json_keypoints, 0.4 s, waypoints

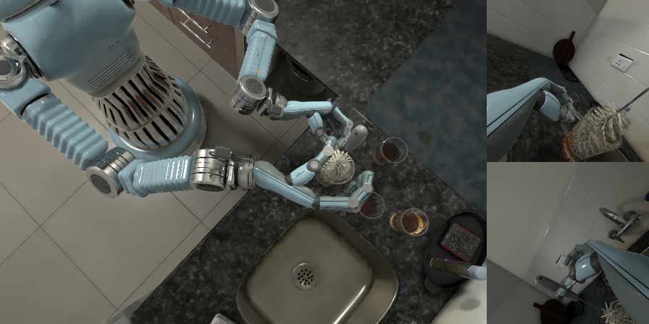R 731 195 1222, -3 99 15, 100 3 2, 66, tips 16 48 128, 25 131 127, 6 130 127, -11 131 123, -27 131 106. L 696 284 996, 88 -31 -36, -27 -95 15, 3, tips 17 -78 125, 24 -95 127, 7 -100 126, -11 -91 121, -28 -97 106. Camera 696 0 1790, -14 11 -98, 67 75 -1
{"right": {"points": [734.5, 76.0, 1204.2, 687.6, 193.3, 1220.7, 773.4, 195.9, 1222.8], "thumb": [16.3, 48.2, 128.0], "index": [24.7, 130.7, 127.3], "middle": [6.3, 130.5, 127.5], "ring": [-11.3, 131.3, 122.9], "little": [-27.0, 130.9, 106.5]}, "left": {"points": [590.5, 321.3, 1038.9, 693.0, 273.1, 997.5, 699.2, 295.0, 993.9], "thumb": [16.5, -78.1, 125.3], "index": [24.1, -95.1, 126.7], "middle": [7.2, -100.3, 126.2], "ring": [-11.2, -91.5, 121.1], "little": [-27.9, -97.0, 106.2]}}

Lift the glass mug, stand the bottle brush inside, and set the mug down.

{"right": {"points": [735.2, 28.5, 1220.1, 686.3, 145.7, 1236.6, 775.6, 148.6, 1238.7], "thumb": [16.4, 46.1, 127.9], "index": [24.7, 132.1, 127.1], "middle": [6.2, 132.0, 127.3], "ring": [-11.3, 132.7, 122.7], "little": [-27.1, 136.1, 106.6]}, "left": {"points": [588.9, 318.2, 1005.4, 695.4, 279.9, 964.3, 699.2, 299.2, 961.0], "thumb": [22.0, -92.2, 119.2], "index": [22.5, -84.9, 122.4], "middle": [6.0, -90.0, 123.0], "ring": [-11.2, -95.2, 123.2], "little": [-27.9, -97.3, 106.2]}}
